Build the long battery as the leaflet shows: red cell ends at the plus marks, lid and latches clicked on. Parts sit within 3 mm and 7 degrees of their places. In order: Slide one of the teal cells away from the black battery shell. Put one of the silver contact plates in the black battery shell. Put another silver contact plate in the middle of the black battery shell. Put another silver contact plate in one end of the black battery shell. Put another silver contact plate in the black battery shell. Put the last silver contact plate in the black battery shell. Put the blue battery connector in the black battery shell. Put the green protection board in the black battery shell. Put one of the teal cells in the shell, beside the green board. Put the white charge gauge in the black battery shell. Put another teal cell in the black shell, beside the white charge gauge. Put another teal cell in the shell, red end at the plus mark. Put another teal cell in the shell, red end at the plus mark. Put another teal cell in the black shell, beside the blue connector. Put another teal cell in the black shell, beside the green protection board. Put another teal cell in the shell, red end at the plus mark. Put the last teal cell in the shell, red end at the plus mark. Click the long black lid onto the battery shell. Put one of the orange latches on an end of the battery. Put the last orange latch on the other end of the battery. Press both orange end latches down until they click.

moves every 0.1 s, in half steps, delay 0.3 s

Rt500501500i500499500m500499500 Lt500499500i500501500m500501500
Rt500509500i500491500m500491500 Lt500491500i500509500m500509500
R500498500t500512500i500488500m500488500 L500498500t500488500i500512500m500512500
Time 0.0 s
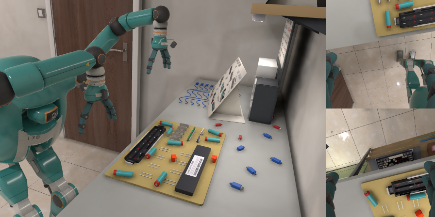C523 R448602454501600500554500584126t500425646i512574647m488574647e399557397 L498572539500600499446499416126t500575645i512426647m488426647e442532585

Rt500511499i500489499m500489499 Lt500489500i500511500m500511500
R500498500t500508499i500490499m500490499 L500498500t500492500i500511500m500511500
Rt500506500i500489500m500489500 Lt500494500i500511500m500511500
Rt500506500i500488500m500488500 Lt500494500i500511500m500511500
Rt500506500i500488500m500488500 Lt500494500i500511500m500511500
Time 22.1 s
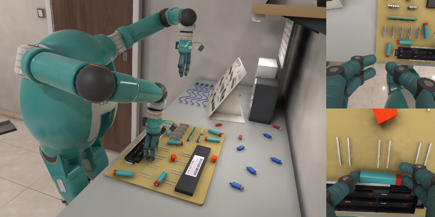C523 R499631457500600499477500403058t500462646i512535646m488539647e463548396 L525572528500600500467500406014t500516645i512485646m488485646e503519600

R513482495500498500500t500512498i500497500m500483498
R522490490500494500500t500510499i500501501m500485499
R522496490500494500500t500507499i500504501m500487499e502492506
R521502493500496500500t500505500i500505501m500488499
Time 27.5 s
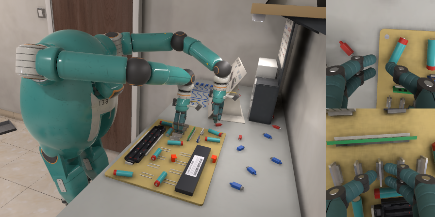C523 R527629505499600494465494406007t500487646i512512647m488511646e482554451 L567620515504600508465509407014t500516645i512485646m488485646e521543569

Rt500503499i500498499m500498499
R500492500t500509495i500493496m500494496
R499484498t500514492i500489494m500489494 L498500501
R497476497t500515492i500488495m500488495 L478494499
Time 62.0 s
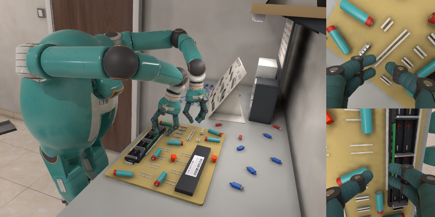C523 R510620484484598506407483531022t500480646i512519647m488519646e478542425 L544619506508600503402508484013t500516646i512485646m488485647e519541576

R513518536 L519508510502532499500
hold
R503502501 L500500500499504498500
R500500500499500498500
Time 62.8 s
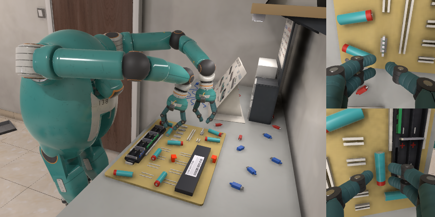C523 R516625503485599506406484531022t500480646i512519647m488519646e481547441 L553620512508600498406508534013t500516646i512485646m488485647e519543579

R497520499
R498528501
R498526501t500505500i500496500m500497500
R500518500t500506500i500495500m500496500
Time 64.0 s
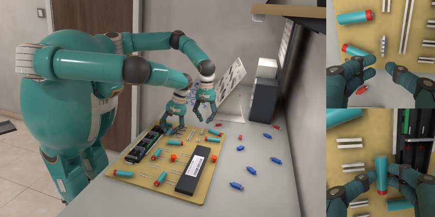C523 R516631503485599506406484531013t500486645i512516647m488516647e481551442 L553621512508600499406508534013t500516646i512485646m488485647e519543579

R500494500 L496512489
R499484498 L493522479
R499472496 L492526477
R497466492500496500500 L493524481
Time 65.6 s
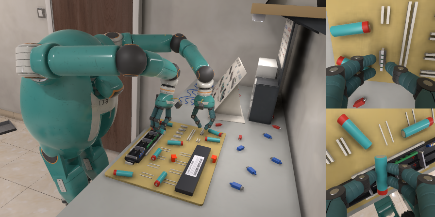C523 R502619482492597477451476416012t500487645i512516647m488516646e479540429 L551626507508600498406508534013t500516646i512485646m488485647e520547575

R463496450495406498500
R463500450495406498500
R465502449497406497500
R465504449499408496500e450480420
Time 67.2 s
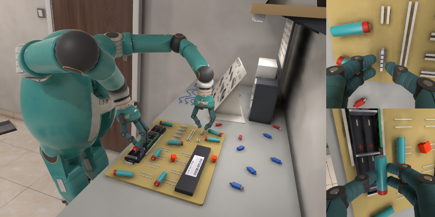C523 R485620455536593497587465465012t500487645i512516647m488516646e455529392 L551626507508600498406508534013t500516646i512485646m488485647e520547575

L500518500499498503500
Rt500513494i500486494m500486494 L500522500
L500520500t500495500i500504500m500504500
L498516501i500505500m500505500
L500512500t500495500m500505500
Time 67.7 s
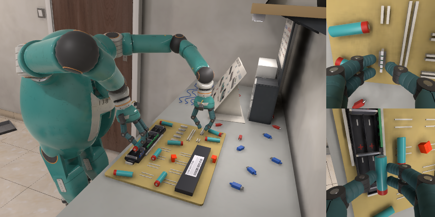C523 R485621455536593498587465465012t500487645i512516647m488516646e455529392 L551629507507600498406507533013t500516646i512485646m488485647e520548575

Lt500495500i500505500m500505500
Rt500514494i500487495m500488495 Lt500495500i500505500m500505500
Lt500499500i500505500m500505500
L500498500t500496498i500503499m500503499
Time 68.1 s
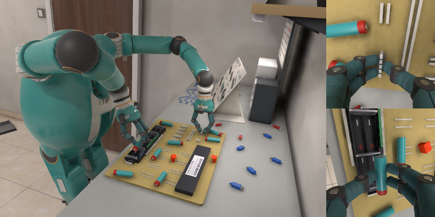C523 R485620455536593498587465465012t500486645i512515646m488515646e455529392 L551632507507600498406507533004t500511646i512490646m488490647e520550574

L500492500t500489494i500506496m500507496
L498486501t500483491i500510494m500510494
L496476499t500483491i500511494m500511494
L489472498t500484492i500511495
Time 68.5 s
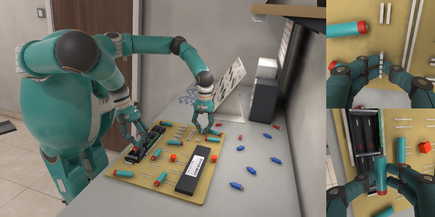C523 R485620455536593498587465465012t500486645i512515646m488515646e455529392 L551631507507600498406507533001t500510646i512492647m488492647e520549575

L473472495
L451476494
L422480490m500512495
L400484487e498476505
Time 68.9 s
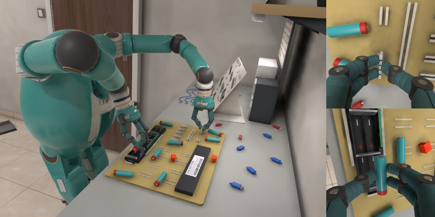C523 R485620455536593498587465465012t500486645i512515646m488515646e455529392 L550626507507600498406507533000t500508645i512492646m488492646e520546576

L389492487
L388500485
L395506485500502500500
L404510488
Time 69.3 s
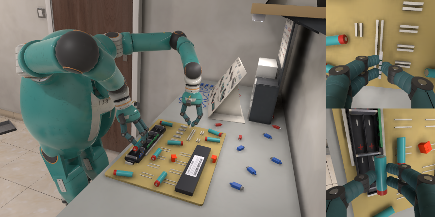C523 R485621455536593498587465465012t500486645i512515646m488515646e455529392 L532622505508600498406508533000t500508645i512492646m488492646e519542577

L426516490
L450518492
L478512497
L494504500
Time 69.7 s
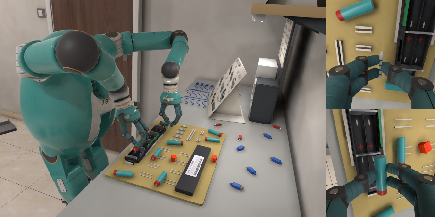C523 R485620455536593498587465465012t500486645i512515646m488515646e455529392 L510624502508600498406509534000t500508645i512492646m488492646e520543573

hold
hold
L500504500
L501508502503500501500
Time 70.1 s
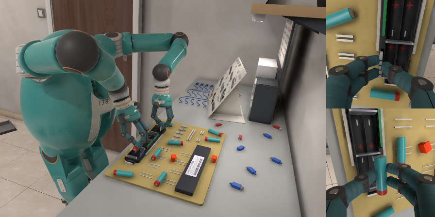C523 R485620455536593498587465465012t500486645i512515646m488515646e455529392 L506626501508600498406508534000t500508645i512492646m488492646e520544571

L501512502
L500514500
L500514500
L500512500
L500510500
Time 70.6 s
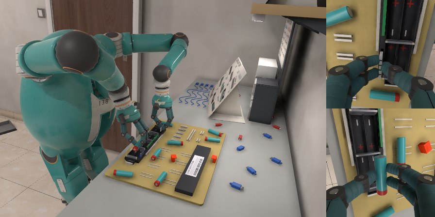C523 R485620455536593498587465465012t500486645i512515646m488515646e455529392 L506627501507600499406507534000t500508645i512492646m488492646e521546571

L500508500
hold
L500502500
hold
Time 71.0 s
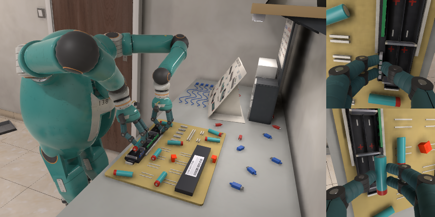C523 R485620455536593498587465465012t500486645i512515646m488515646e455529392 L506630501507600499406507534000t500508645i512492646m488492646e521547571

hold
Lt500489495i500508497m500509496
Lt500496499i500503499m500503499
Lt500501500i500499500m500499500
Lt500502500i500498500m500498500
Lt500503500i500497500m500497500
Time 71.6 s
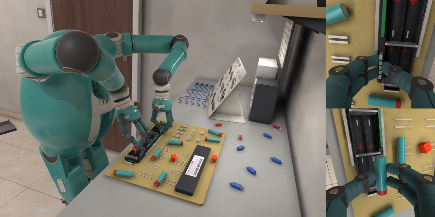C523 R485620455536593498587465465012t500486645i512515646m488515646e455529392 L506630501507600499406507534000t500508645i512492646m488492646e521547570

Lt500503500i500496500m500496500
Lt500503500i500497500m500497500
Lt500503500
Lm500499500
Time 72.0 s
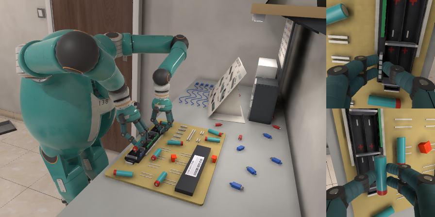C523 R485620455536593498587465465012t500486645i512515646m488515646e455529392 L506630501507600499406507534005t500511646i512489646m488489646e521547571

Lm500499500
hold
L500498500i500499500
hold
L500490500
R501498504 L500482500
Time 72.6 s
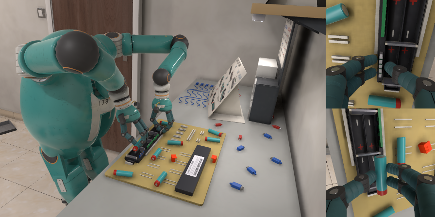C523 R485620455536593498587465465012t500486645i512515646m488515646e455529392 L506630501507600499406507534011t500515646i512487646m488486647e521547571

R509492524 L504472499
R520488550 L510468498500498500500t500504500i500496500m500496500
R531492580 L526472495500478500500t500508500i500492500m500492500e498476501
R538502601 L546478492500454500500
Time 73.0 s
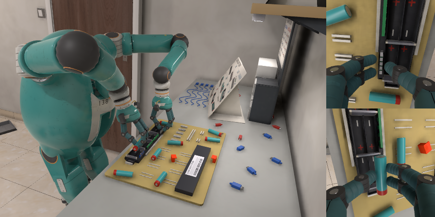C523 R485620457536593498587465465012t500486645i512515646m488515646e456529393 L506627501507600499406507534011t500515646i512486646m488486647e521545571

R539514603e568516601 L574484486499428503500t500505500
R534520594 L595490481499410503500
R525522570 L604496477499404503500
R516522545 L606502477498402501500
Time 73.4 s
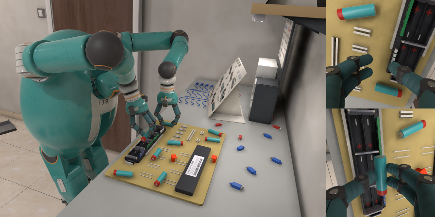C523 R493620477536593497587466465012t500486645i512515646m488515646e470531412 L516622499507600501400507503026t500522646i512479646m488479647e520542571

R508514523 L607506478500402500500
L605510479500402500500
L601514479498408501500
R499500498 L591518482497418499500
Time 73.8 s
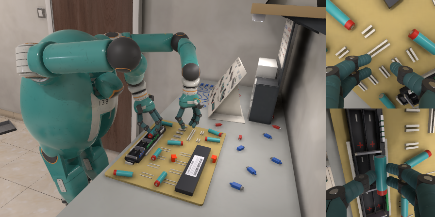C523 R496624488536593497587466465012t500486645i512515646m488515646e476536423 L539622495504600505424506435028t500523646i512478646m488478647e521545564

L570518488499436498500
L546518492499458498500
L522512496499480498500
hold
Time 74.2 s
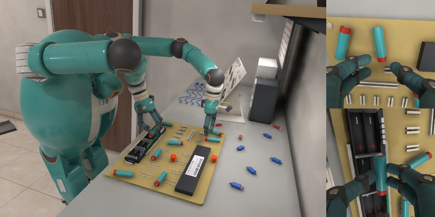C523 R497624488536593498587466465012t500486645i512515646m488515646e476536422 L557625491500600505475505403028t500523646i512478646m488478647e521551552

hold
hold
R500504500 L502510499
R499506498 L504520499499500498500
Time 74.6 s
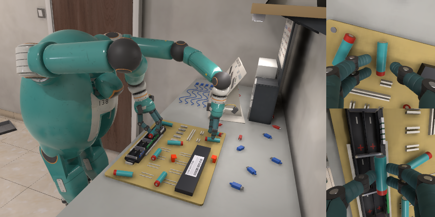C523 R496624488536593498587466465012t500486645i512515646m488515646e476536422 L560627490500600505484505401028t500523646i512478646m488478647e521552550

R499508496502500499500 L502528499
R499506496 L500524500t500495500i500504500m500504500
R499506498496500499500 L499518498i500505500m500505500
R500506500492500501500 L499512498t500495500m500505500
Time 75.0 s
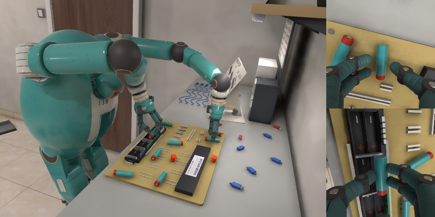C523 R496626488536593498587466465012t500486645i512515646m488515646e476537422 L561630490501600505484505401028t500523646i512478646m488478647e521554550

R501506502489500504500 L500506500t500495500i500505500m500505500
R501506504487500505500 Lt500495500i500505500m500505500
R501502504491500503500 Lt500494500i500505500m500502500
Lt500496498i500502499m500502499
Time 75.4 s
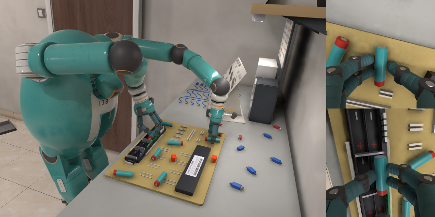C523 R496627487535593494587465467012t500486645i512515646m488515646e477537425 L560633490501600505483505401017t500518646i512483646m488483647e521556549

Lt500490495i500506497m500507497
Lt500484492i500510495m500512495
R500500500t500511496i500490496m500490496 L501500502t500483493i500512495m500513495
Rt500504499i500497499m500497499 L501492502t500485493
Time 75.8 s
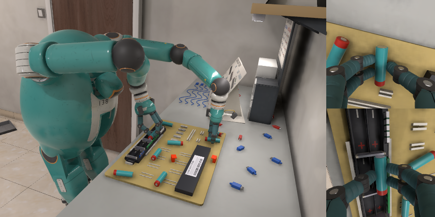C523 R496627488534594490588465468012t500486645i512515646m488515646e478537428 L560633490501600505483505401015t500516646i512485646m488485647e521556549

Rt500499500i500501500m500501500 L500482500
Rt500498500i500502500m500502500 L496470499t500485494
R499496498t500497499i500503500m500503500 L488466502500496500500
R501486496t500494500i500504500m500504500 L472468506496482499500e502468529
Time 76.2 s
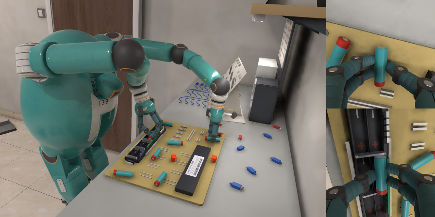C523 R496627488534594490588465468014t500485646i512516646m488516646e478537428 L561631490501600505484505401013t500515645i512485646m488485646e521555550

R503476490 L452474509491466499500
R505474477502500506500t500496500i500503500m500503500 L425480516488448496500
R507476461505500513500t500497500 L404488522485436495500
R513482436507500519500i500502500m500502501 L396490523485430495500
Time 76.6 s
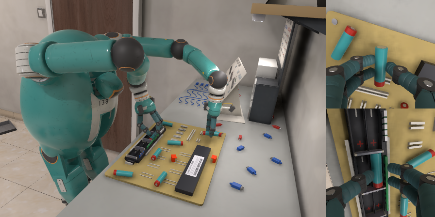C523 R497624487534594490588465468022t500480645i512519646m488519646e477534426 L555625491502600502497502400013t500515645i512485646m488485646e521548556

R518490413506500523500t500499500 L393494522487428492500
R519500406507500525500 L394498519488430490500
R519506412508500523500 L394502519490432489500e499512520
R515512424507500521500 L397508520492432490500e503540503
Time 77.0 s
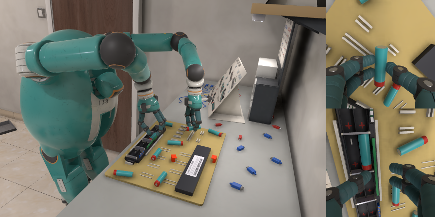C523 R499621474522597493592477467028t500477645i512522646m488522647e470532411 L533623496510599494544490411013t500515645i512485646m488485646e520543571

R511516443504500516500 L399512521493432488500e507544478
R510514462502500510500 L411512517495438487500e508532457
R504510482 L432516512498454490500
L460514506500470494500
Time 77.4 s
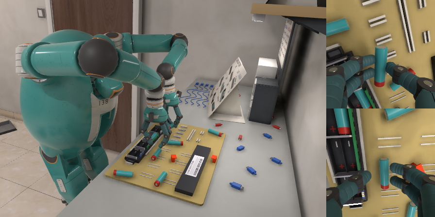C523 R502623457507600499594493466028t500477645i512522646m488522647e463535399 L512624500524597495580478444013t500515645i512485646m488485646e521548572

L482508504
hold
L500502500501500502500
hold
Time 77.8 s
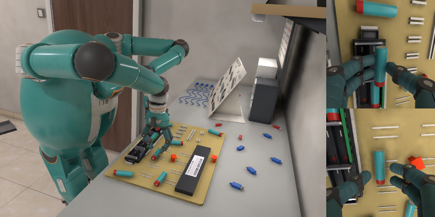C523 R503624455505600499594495466028t500477645i512522646m488522647e463536398 L502626502530595500589472464013t500515645i512485646m488485646e522553565

R500504500 L500502500
R500514500 L501504502501500502500
R500524500501500502500 L501508502
R500526500 L499510498501500502500
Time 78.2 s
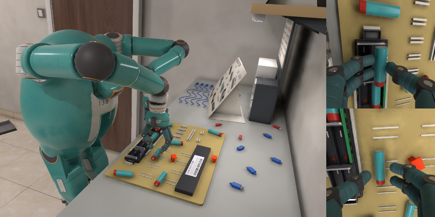C523 R503624455505600499594495466028t500477645i512522646m488522647e463536398 L502626502529596500589473464013t500515645i512485646m488485646e522553565

R500522500t500505500i500496500m500494500e504508505 L499508496
R500516500 L499506498494500502500
R500510500t500505500i500496500m500494500 L500506500491500503500
Rt500505500i500496500m500494499 L499506504487500505500
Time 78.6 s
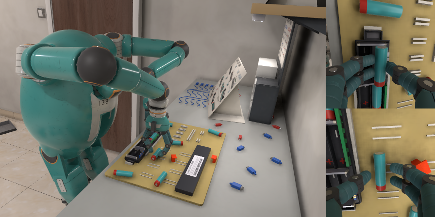C523 R503629455504600499594496466026t500478645i512521646m488521647e464539399 L502628502528596501590474464013t500515645i512485646m488485646e521554565

Rt500505500i500496500m500494499 L501504504487500505500
Rt500499500i500496500m500499500
Rt500503499i500499500m500498500
Rt500509496i500495498m500493497
